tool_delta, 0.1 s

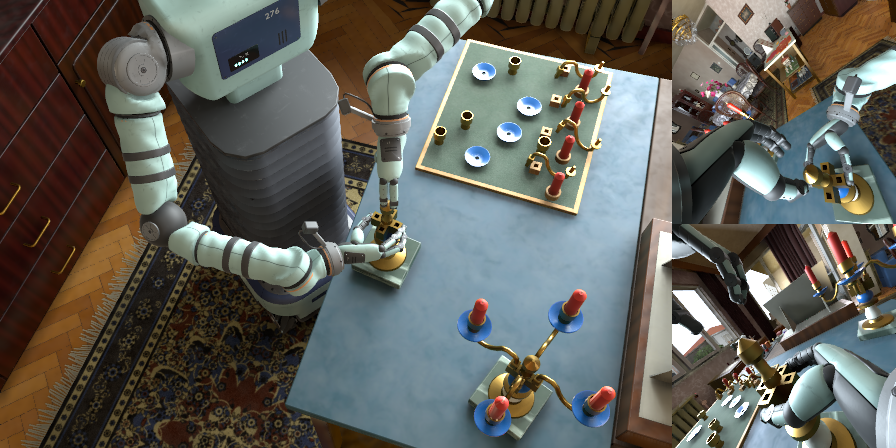R 27 1102 630, 47 17 87, 88 1 -48, 55, tips 10 10 104, 16 77 107, 2 77 105. L 30 985 633, -1 100 -1, -7 1 100, 42, tips 13 -12 105, 20 -67 105, 5 -67 105. Base. Camera 1258, -5 87 50, 100 6 0

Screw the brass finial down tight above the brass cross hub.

R495500501500500499485t502535491i500481500m501484498 L500500500500500495499t500500500 B500500500
